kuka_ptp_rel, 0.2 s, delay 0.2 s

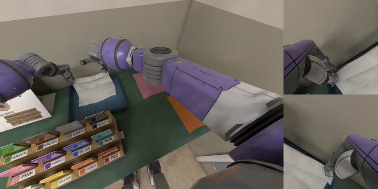R joints 98 -6 -87 41 -132 54 -129, 672 92 122, 3 1 -100, 99 13 3, 0, tips 13 41 124, 22 47 124, 4 51 126, -13 47 122. L joints 98 49 -91 80 51 -50 54, 641 288 122, 4 1 -100, -99 -14 -4, 0, tips 16 -40 125, 22 -53 127, 5 -51 126, -13 -47 122. Torso joints 465. Base. Head -15 55. Camera 140 -19 542, 56 -15 -82, -26 -97 0

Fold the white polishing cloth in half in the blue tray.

R: PTP_REL {A1 -0.68, A2 -4.35, A3 0.84, A4 -9.40, A5 1.87, A6 -3.51, A7 -4.88}
L: PTP_REL {A1 -0.88, A2 -1.42, A3 0.08, A4 -2.83, A5 0.20, A6 1.42, A7 -0.90}
